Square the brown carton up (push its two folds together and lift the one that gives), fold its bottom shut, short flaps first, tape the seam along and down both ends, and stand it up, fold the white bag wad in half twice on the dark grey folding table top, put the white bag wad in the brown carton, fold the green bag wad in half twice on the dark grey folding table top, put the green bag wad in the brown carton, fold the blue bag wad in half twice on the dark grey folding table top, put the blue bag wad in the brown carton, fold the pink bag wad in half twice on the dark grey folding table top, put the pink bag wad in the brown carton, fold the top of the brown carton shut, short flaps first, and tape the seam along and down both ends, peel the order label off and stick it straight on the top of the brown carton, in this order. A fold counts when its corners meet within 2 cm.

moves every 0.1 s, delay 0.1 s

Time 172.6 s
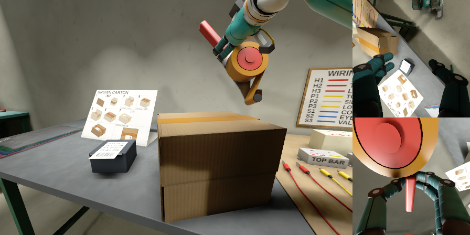C514 R538473359498520598426566485016t500482645i512517645m488514645e612486290 L417486277547586517419550470074t500546646i512455646m488455646e369463202 E479514

B542487572
B539488567
B535489560
B529491550
B522493538
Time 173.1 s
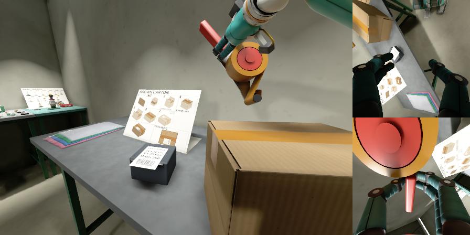C514 R538473359499520598426566485016t500482645i512517645m488514645e611486291 L417486277547586517419550470074t500546646i512455646m488455646e370463201 E479514

B514495524
B506497511
hold
hold
hold
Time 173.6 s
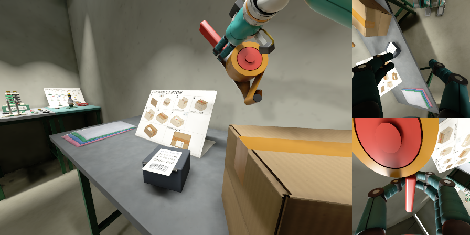C514 R538473359498520598426566485016t500482645i512517645m488514645e609486295 L417486277547586517419550470074t500546646i512455646m488455646e369463200 E479514

hold
hold
hold
hold
R520505507498502499500
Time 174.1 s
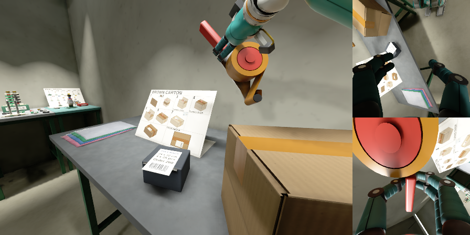C514 R538473359498520598426566485016t500482645i512517645m488514645e609486295 L417486277547586517419550470074t500546646i512455646m488455646e370463200 E479514

R541512515497504498500
R551514518496505498500
R550514517496505498500
R548513517496506498500
R547513517496506498500
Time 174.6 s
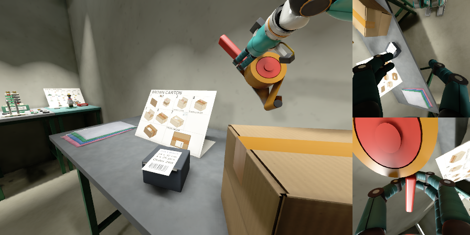C514 R561480367506526596426566487016t500482645i512517645m488514645e623481283 L417486277547586517419550470074t500546646i512455646m488455646e369463200 E479514

R548513518496505498500
R549514518496505498500
R548515517496506498500t500522489i500481492m500484494
R545517516496506498500
R539520514496505498500
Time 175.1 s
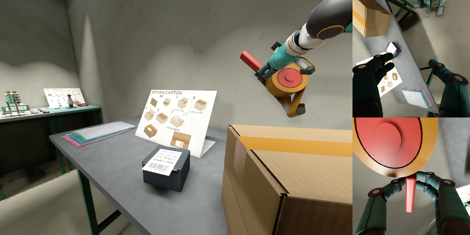C514 R587489376517533593426567490016t500483645i512517645m488515646e631472271 L417486277547586517419550470074t500546646i512455646m488455646e369463200 E479514

R533523512496504498500
R526527509497504498500
R522530507497504498500
R519531507497504499500
R518531507498504499500
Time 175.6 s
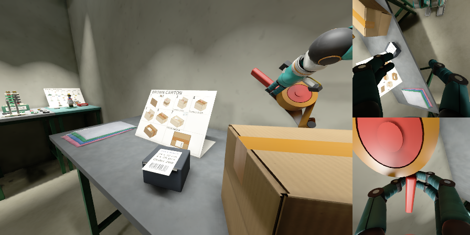C514 R603504382525538589427568491016t500483645i512517645m488515646e633474269 L417486277547586517419550470074t500546646i512455646m488455646e370463200 E479514

R517533507498503498500
R517531506497503498500
R510518503
R503505500
hold
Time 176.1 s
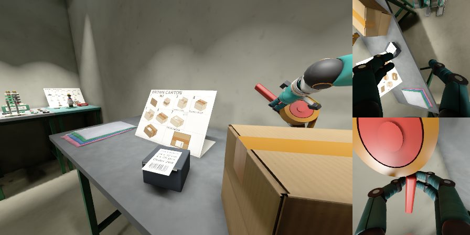C514 R611518385529541587427568492016t500483645i512517645m488515646e632483270 L417486277547587517419550470074t500546646i512455646m488455646e369463200 E479514

hold
hold
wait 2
R500497499
hold
hold
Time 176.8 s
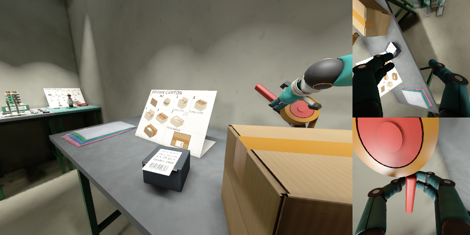C514 R611518384529541586427568492016t500483645i512517645m488515646e632483270 L417486277547587517419550470074t500546646i512455646m488455646e370463200 E479514

hold
R500514499499499500500i500479491m500483493
R500528499499498501500
R500531499
R500522500
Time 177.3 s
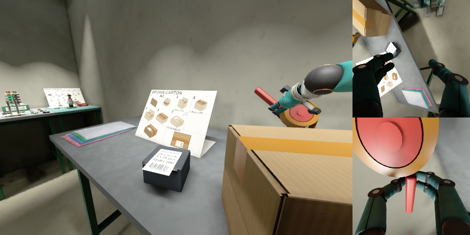C514 R611524384527542587426567491016t500483645i512517645m488515646e632486270 L417486277547586517419550470074t500546646i512455646m488455646e370463200 E479514

R499515500
R499510499498499500500
R496508500492495502500
R494508501485490505500
R490509501481487507500
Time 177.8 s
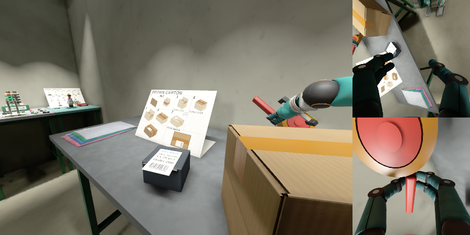C514 R610533384523547585425565485016t500483645i512517645m488515646e631490270 L417486277547586517419550470074t500546646i512455646m488455646e370463200 E479514

R487511500479486507500
R484514499478485506500
R481516498477485505500
R477520495476485504500
R473522493476484503500
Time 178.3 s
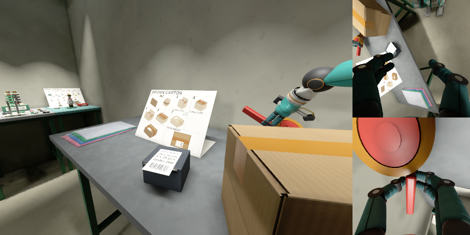C514 R602541384496577564427542445016t500483645i512517645m488515645e628482277 L417486277547587517419550470074t500546646i512455646m488455646e370463200 E479514

R472524491476484502500
R472524489477485500500
R474523487480487499500
R477521487483489498500
R481518488486491497500
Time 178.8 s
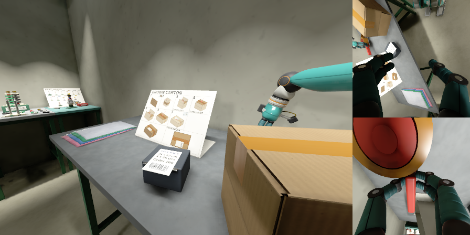C514 R587555378480595523446509416016t500482645i512516645m488515646e613491291 L417486277547587517419550470074t500546646i512455646m488455646e370463200 E479514

R485514489489492498500
R492508493494496498500
R497502497498499499500
hold
hold
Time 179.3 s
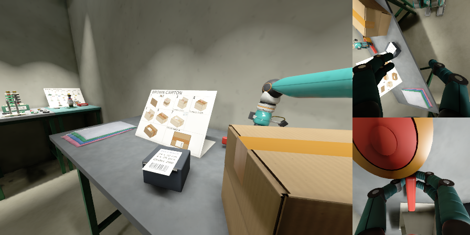C514 R580561373481598504457495410016t500482645i512516645m488515646e604494297 L417486277547587517419550470074t500546646i512455646m488455646e370463200 E479514

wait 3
R501500500
hold
R500500500
hold
hold
R500500500t500512495i500490496m500492497
R500500500500500501500t500499500i500499500m500499500
Rt500499500i500501500m500501500
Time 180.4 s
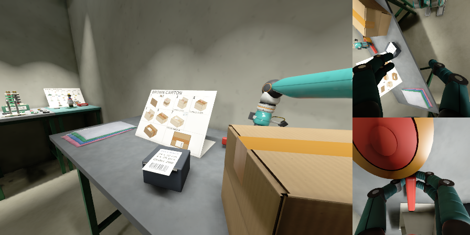C514 R580561373481598504457495410016t500482645i512516645m488515646e603494297 L417486277547586517419550470074t500546646i512455646m488455646e370463200 E479514

Rt500498500i500503500m500503500
Rt500497500i500504500m500504500
Rt500492500i500509500m500510500
Rt500490500i500510501m500511500
Rt500493500i500508501m500509500
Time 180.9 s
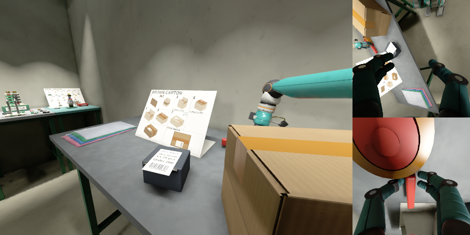C514 R580561373480598504457495410031t500475645i512523646m488522646e604495297 L417486277547586517419550470074t500546646i512455646m488455646e370463200 E479514

Ri500505501
Rm500503500
Rt500499500
Ri500501500 L500500500
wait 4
R500492500
R500478500
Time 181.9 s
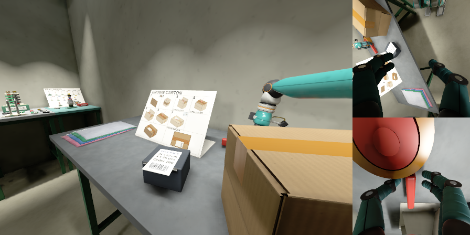C514 R580561373480598504457495410044t500469645i512530647m488530646e604495297 L417486277547586517419550470074t500546646i512455646m488455646e370463200 E479514

R500468500
R500465500
R500474499
R500487500
hold
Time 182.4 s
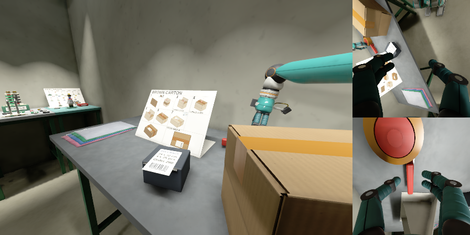C514 R580547373480598505457495410044t500469645i512530647m488530646e606488297 L417486277547586517419550470074t500546646i512455646m488455646e370463200 E479514

R500500500
hold
R494492493500501500500t500491500i500509500m500509500
R482478480499502500500t500485500i500515500m500515500
R474468470497505500500
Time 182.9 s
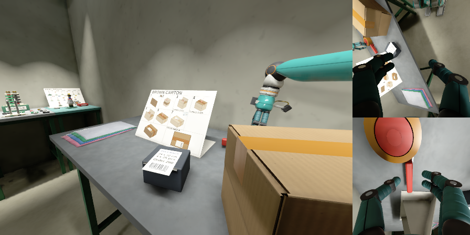C514 R580546373480598504456495410044t500469645i512530647m488530646e607488296 L417486277547586517419550470074t500546646i512455646m488455646e370463200 E479514

R472465468493509501500m500508500
R471466468491512502500
R471465469490513502500
R472465468490513503500
R472465468490513504500e502486499
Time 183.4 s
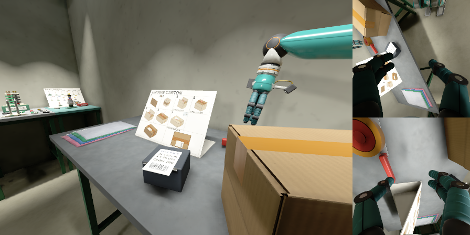C514 R564527356479598497442485420073t500454645i512544647m488544646e613481293 L417486277547586517419550470074t500546646i512455646m488455646e370463200 E479514

R472466468490513504500
R472465469491513504500
R471465469491513505500
R471465468491513505500
R472466468491513505500
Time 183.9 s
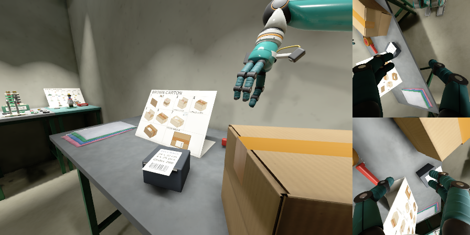C514 R549508339470594487426468441073t500454645i512544647m488545646e614475292 L417486277547586517419550470074t500546646i512455646m488455646e370463200 E479514

R473466469492513506500
R473466469492513507500
R473466468492513507500e501487498
R479474475494510506500
R490487488497505503500
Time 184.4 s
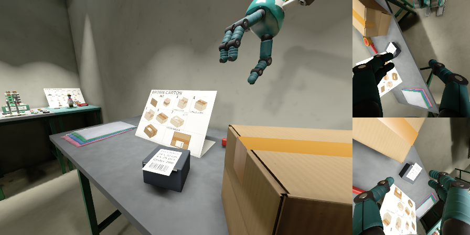C514 R533489321456588483419453466073t500454645i512544647m488545646e614469292 L417486277547586517419550470074t500546646i512455646m488455646e370463200 E479514

hold
hold
hold
hold
B499500499
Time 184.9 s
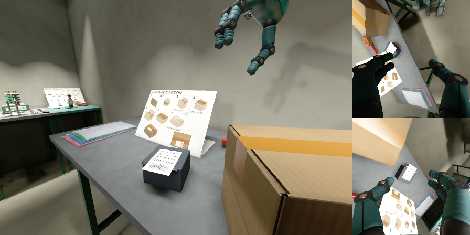C514 R531485318453587483418450471073t500454645i512544647m488545646e614468291 L417486277547586517419550470074t500546646i512455646m488455646e370463200 E479514

B497499493
R500500500 B491496482
B485493468
B478490456
B473488445
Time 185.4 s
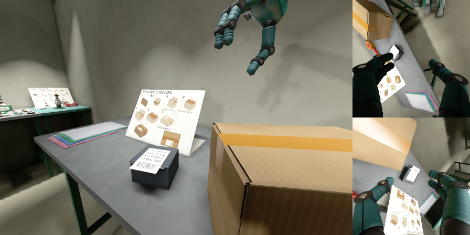C514 R531485318453587483418450471073t500454645i512544647m488545646e612468294 L417486277547586517419550470074t500546646i512455646m488455646e369463199 E480514

B469486437
B466485430
B463485426
B462485425
B463485426
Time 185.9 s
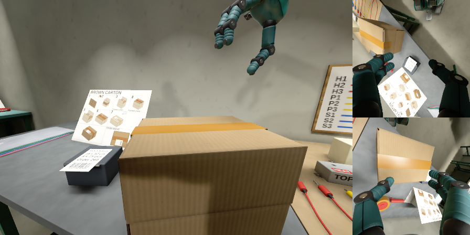C514 R531486318453587483419450471073t500454645i512544647m488545646e610468296 L417486277547587517419550470074t500546646i512455646m488455646e368463198 E479514

B466486429
B469487434
B472488443
B477490453
B483492464
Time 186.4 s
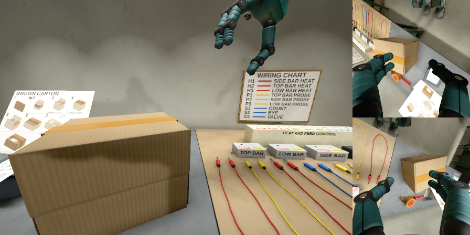C514 R531485318453587483419450470073t500454645i512544647m488545646e612468294 L417486277547587517419550470074t500546646i512455646m488455646e368463199 E479514

B489495477
B495498490
hold
hold
hold
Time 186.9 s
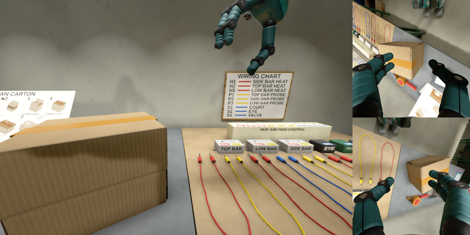C514 R531485318453587483419450470073t500454645i512544647m488545646e615468291 L417486277547587517419550470074t500546646i512455646m488455646e370463201 E479514

hold
hold
hold
hold
E507502
E529511
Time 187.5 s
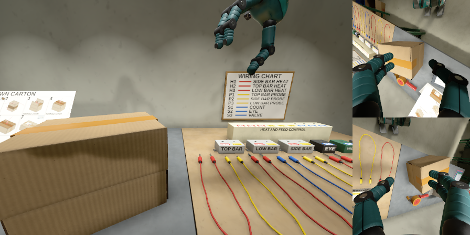C514 R531485318453587483418450471073t500454645i512544647m488545646e614468291 L417486277547586517419550471074t500546646i512455646m488455646e370463201 E480514

E561524
E590536
E604542
E597539
E570528
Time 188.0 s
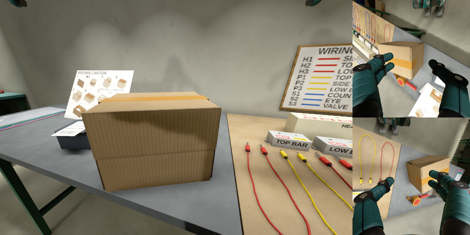C523 R562482300450587502413450503073t500454645i512544647m488545646e629464243 L441483304550586498414550503074t500546646i512455646m488455646e368460251 E501522

hold
hold
hold
hold
hold
hold
